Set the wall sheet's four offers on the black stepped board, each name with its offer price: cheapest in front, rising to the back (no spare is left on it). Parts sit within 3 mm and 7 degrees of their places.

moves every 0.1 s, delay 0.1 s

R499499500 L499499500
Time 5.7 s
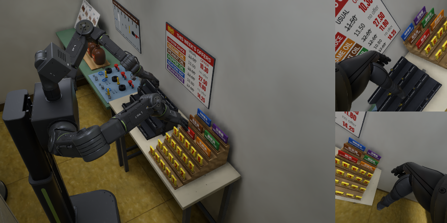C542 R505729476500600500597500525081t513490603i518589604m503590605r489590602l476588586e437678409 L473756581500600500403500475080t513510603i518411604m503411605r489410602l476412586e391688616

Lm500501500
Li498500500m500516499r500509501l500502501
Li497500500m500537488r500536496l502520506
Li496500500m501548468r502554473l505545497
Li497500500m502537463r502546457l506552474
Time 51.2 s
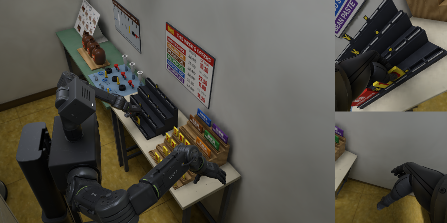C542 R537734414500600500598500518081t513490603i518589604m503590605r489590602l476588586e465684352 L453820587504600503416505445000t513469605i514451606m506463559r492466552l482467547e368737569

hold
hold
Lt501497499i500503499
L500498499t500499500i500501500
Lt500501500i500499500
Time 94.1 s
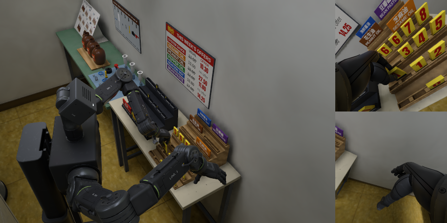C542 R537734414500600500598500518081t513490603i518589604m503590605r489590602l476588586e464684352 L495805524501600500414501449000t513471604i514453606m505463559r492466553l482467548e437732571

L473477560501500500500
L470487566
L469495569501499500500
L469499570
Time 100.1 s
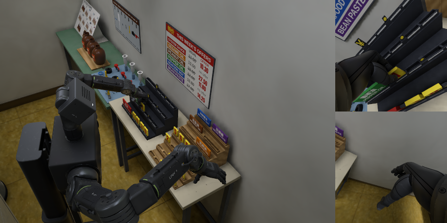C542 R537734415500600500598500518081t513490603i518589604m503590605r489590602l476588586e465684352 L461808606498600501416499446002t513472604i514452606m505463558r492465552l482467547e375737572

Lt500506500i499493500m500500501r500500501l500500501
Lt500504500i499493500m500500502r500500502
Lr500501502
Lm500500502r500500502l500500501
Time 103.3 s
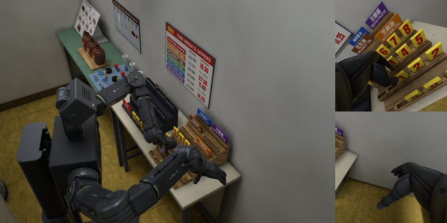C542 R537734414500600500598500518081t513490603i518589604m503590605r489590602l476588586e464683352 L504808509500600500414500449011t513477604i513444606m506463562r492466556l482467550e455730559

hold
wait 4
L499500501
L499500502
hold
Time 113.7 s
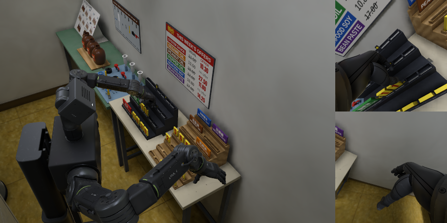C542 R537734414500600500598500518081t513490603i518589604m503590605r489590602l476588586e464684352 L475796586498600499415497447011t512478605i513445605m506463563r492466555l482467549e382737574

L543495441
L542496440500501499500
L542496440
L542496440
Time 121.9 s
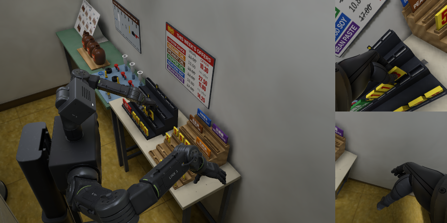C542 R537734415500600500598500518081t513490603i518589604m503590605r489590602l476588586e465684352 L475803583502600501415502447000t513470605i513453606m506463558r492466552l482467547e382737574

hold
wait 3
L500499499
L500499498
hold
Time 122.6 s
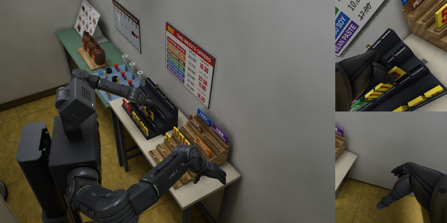C542 R537734415500600500598500518081t513490603i518589604m503590605r489590602l476588586e464684352 L475804583502600501415502447000t513470605i513453606m506463558r492466552l482467547e382737574

hold
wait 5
L498500499
L498501499
L498503499
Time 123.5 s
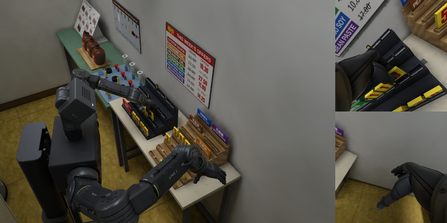C542 R537734414500600500598500518081t513490603i518589604m503590605r489590602l476588586e464684352 L475804582502600501415502447000t513470605i513453606m506463558r492466552l482467547e382737575

L498504499
L499505499
L499506499
L499506499
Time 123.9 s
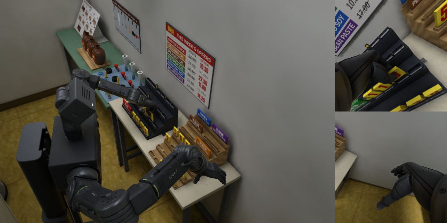C542 R537734414500600500598500518081t513490603i518589604m503590605r489590602l476588586e464684352 L475806582502600501415502447000t513470605i513453606m506463558r492466552l482467547e383737575

L499506499
L499505500
L499504500
hold
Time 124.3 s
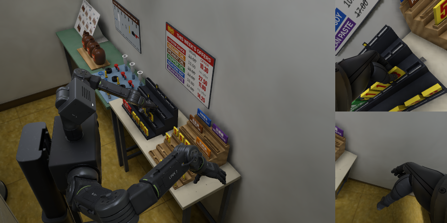C542 R537734414500600500598500518081t513490603i518589604m503590605r489590602l476588586e464684352 L475808582502600501415502447000t513470605i513453606m506463558r492466552l482467547e383737575

hold
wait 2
Lt501498499i501502499
Lt499500500i500501500
L500498499t500501500i500499500
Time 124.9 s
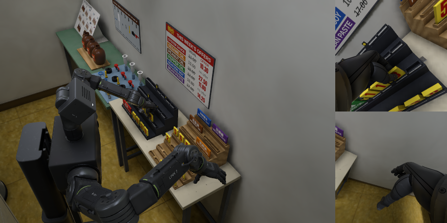C542 R537734414500600500598500518081t513490603i518589604m503590605r489590602l476588586e464684352 L475808582502600501415502447000t513470605i513453606m506463558r492466552l482467547e384737575

Lt500502500i500498500
Lt500502500i499498500
L499499499t500503500i499497500
Lt500507500i499492499m500500502r500500501l500500501
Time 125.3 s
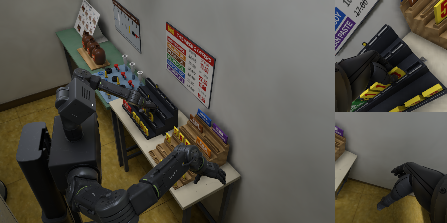C542 R537734414500600500598500518081t513490603i518589604m503590605r489590602l476588586e464684352 L475808582502600501415502447002t513472605i513451606m506463558r492466552l482467547e384736575

Lt500505500i499494499r500500502
Lm500501503
Lm500500502r500500502l500500501
L499498499l501500502
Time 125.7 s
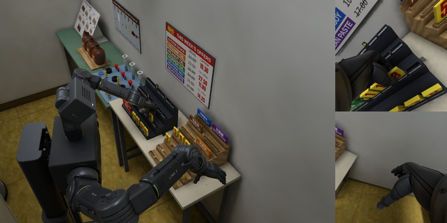C542 R537734414500600500598500518081t513490603i518589604m503590605r489590602l476588586e464684352 L475808582502600501415502447010t512477605i512444605m506464561r492466554l482467548e384737575

L499492499500501500500
L500484498
L501475492
L503471483m499500501
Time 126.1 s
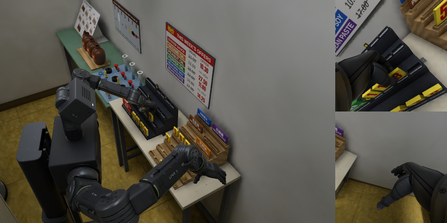C542 R537734415500600500598500518081t513490603i518589604m503590605r489590602l476588586e464684352 L475806582502600501415502448011t512477605i512444605m506463562r492466555l482467550e383737575

L506475467500500501500
L510483452
L514494439
L515503431499501500500
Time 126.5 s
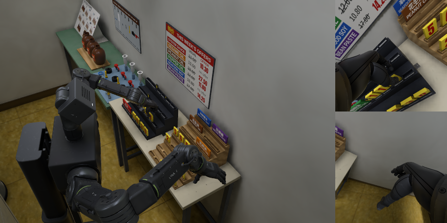C542 R537734414500600500598500518081t513490603i518589604m503590605r489590602l476588586e464684352 L477798572501600501415502448011t512478605i512444605m505463563r492466555l482467550e384736575

L516509426499501500500
L515511425
L516512424
L516512424
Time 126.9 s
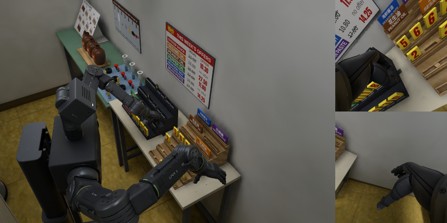C542 R537734414500600500598500518081t513490603i518589604m503590605r489590602l476588586e464684352 L482801549501600501415501448011t512478605i512444605m505463563r492466555l482467550e399733578

L516512424e590499486
L516512424499501500500e592501476
L515513425499501501500e595496465
Re501502501 L514513428e595487453
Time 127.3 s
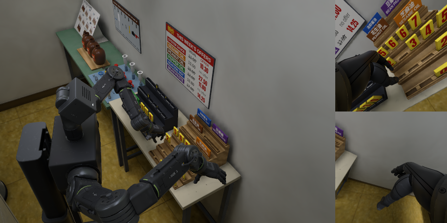C542 R537734414500600500598500518081t513490603i518589604m503590605r489590602l476588586e464683352 L488805525501600501414501448011t512478605i512444605m505463563r492466555l482467550e427733575

L512515438e583484449
L510515450e566487451
L506516465e545494462
L503515478
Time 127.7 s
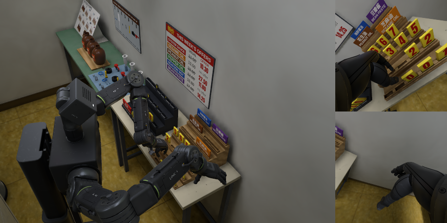C542 R537734414500600500598500518081t513490603i518589604m503590605r489590602l476588586e464684352 L492810506500600500414500449011t512478605i512444605m505463563r492466555l482467550e454729560

L501513489
L500509495
L500505498
hold
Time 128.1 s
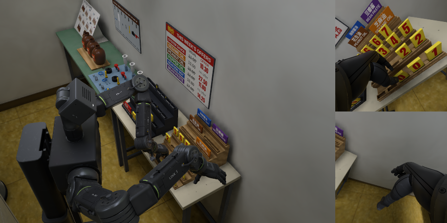C542 R537734414500600500598500518081t513490603i518589604m503590605r489590602l476588586e464684352 L493814502500600500414500449011t512478605i512444605m505463563r492466555l482467550e461730553

hold
L499500500
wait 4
L499500501
hold
hold
L499504501
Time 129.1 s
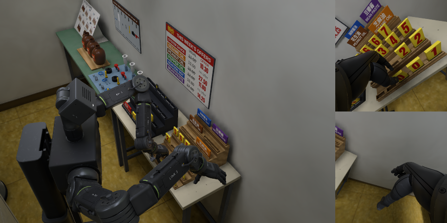C542 R537734414500600500598500518081t513490603i518589604m503590605r489590602l476588586e464684352 L493815502500600500414500449011t512478605i512444605m505463563r492466555l482467550e461731553

L499509501
L499514500
L499517500t500496500i500503500
L498516500t500494500i501505500
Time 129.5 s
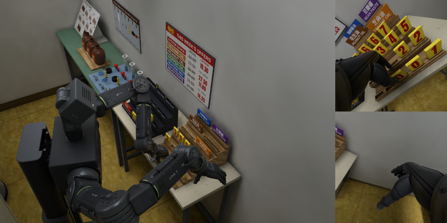C542 R537734414500600500598500518081t513490603i518589604m503590605r489590602l476588586e464684352 L493817502500600500414500449011t512478605i512444605m505463563r492466555l482467550e461732553

L498513500i501505500
L499508501t500494500i501506500
L499505500t500495500i500505500e502500499
Lt500495500i500505500
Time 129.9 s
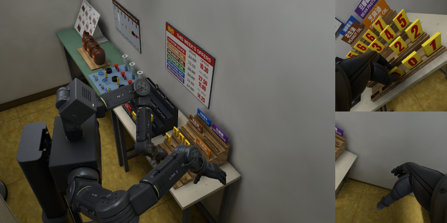C542 R537734414500600500598500518081t513490603i518589604m503590605r489590602l476588586e464684352 L492822502500600500414500449003t513472605i513449606m505463563r492466555l482467550e462736552

Lt500494500i500506500
L499500500t501496498i501505498m500500499l500500499
Lm500500498r500500498l500500498
Lm501500497
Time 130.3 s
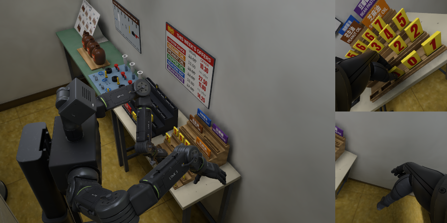C542 R537734414500600500598500518081t513490603i518589604m503590605r489590602l476588586e464684352 L493822502500600500414500449000t512469606i513452607m505463563r492466555l482467550e462736551

Lt500496499l500500498
L499498500t500496499i500503499m500500498r499499498
L499493500
L499486501
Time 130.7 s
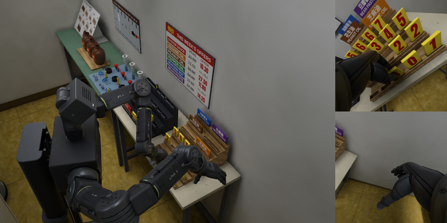C542 R537734414500600500598500518081t513490603i518589604m503590605r489590602l476588586e464684352 L492822502500600500414500449000t513470605i513452605m506463560r492466553l482467548e462736551

L498475504
L497467511500500499500e487476513
L495463524500499499500
L493465539
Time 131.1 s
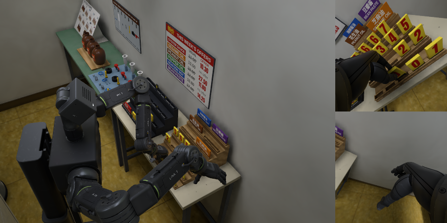C542 R537734414500600500598500518081t513490603i518589604m503590605r489590602l476588586e464684352 L492816503500600500414500449000t513469605i513452605m505463559r491465552l482467547e460732554

L490471552
L488477561
L487482565e418502544
L487484567501499499500e411515538
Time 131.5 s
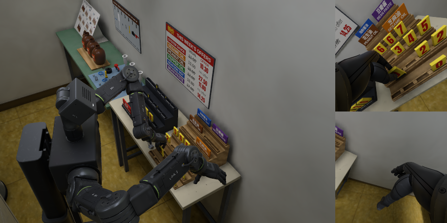C542 R537734414500600500598500518081t513490603i518589604m503590605r489590602l476588586e464684352 L490806517501600500414501448000t513469605i513452605m505463559r491465552l482467547e445724566

L487486568e407524530
Re502502501 L487486569e410525519
L486487570
L486487571
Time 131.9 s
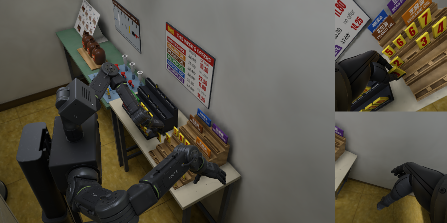C542 R537734414500600500598500518081t513490603i518589604m503590605r489590602l476588586e464684352 L487802539501600500415501448000t513469605i513452605m505463559r491465552l482467547e416730577

L487490569
L488494563
L490502553
L492509541
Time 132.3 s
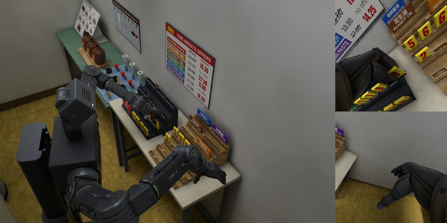C542 R537734414500600500598500518081t513490603i518589604m503590605r489590602l476588586e465684352 L483798560501600500415501448000t513469605i513452605m505463559r491465552l482467547e395734577

L494513527
L496514515
L497511507
L499508502
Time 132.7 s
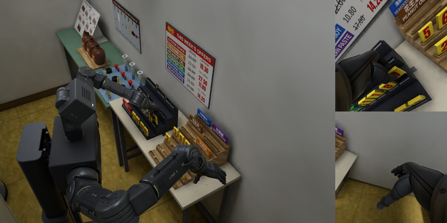C542 R537734415500600500598500518081t513490603i518589604m503590605r489590602l476588586e465684352 L481802571501600500415501448000t513469605i513452605m505463559r491465552l482467547e390735577

hold
hold
hold
hold
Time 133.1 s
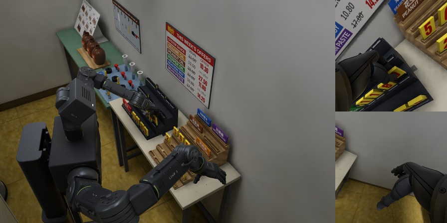C542 R537734414500600500598500518081t513490603i518589604m503590605r489590602l476588586e465684352 L481804572502600501415502448000t513469605i513452605m505463559r491465552l482467547e391735577

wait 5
L499499499
hold
hold
L499499499500499501500
L500500499499499504500
L500502499
L500504499499500504500
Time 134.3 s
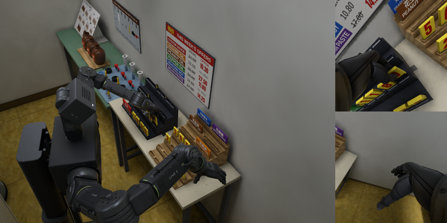C542 R537734414500600500598500518081t513490603i518589604m503590605r489590602l476588586e465684352 L481804572500600501415501447000t513469605i513452605m505463559r491465552l482467547e391735577

L500505499500500502500
L499506499
L499506500
L499506500
